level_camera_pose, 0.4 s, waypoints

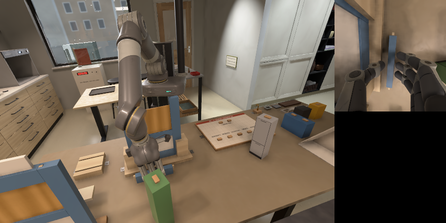R -102 496 442, 10 98 18, 26 15 -95, 27, tips 0 -26 176, 30 25 178, 0 24 178, -30 24 178. Base. Camera 554, -4 47 88, 100 9 0
R475624361510598518526515405027t500500500i500500500m500500500r500500500 B500500500

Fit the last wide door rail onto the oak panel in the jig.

R475629361510598517526514405027
